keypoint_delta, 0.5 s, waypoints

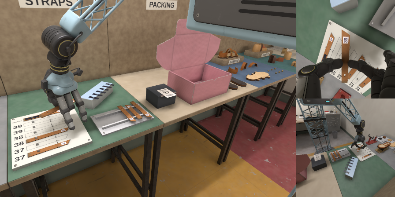R -335 408 624, -24 96 13, 81 27 -52, 11, tips 0 -19 158, 30 110 167, 0 15 160, -30 112 167. Base. Camera 496, 3 49 87, 100 -5 0

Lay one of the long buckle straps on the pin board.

R413540509577519461557498450t500502499i500500500m500499499r500504497
